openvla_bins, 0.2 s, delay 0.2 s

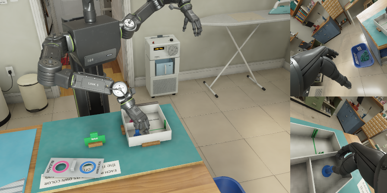R -20 141 1141, 2 84 54, 80 31 -52, 28, tips 12 22 103, 20 62 105, 6 62 105, -8 34 55, -18 33 50. L 247 -354 1431, 3 85 53, -58 -42 70, 81, tips 13 10 103, 18 -89 104, 3 -90 105, -11 -90 102, -24 -88 86. Base. Camera 797, -3 -85 -53

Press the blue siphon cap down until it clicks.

103 118 118 128 145 138 137 126 133 128 128 128 128 128 128 128 128 128 128 128 128 128 127 127 129 128 128 128 255 128 128 128 128 128 128 128 128 128 128 128 128 128 128 128 128 128 128
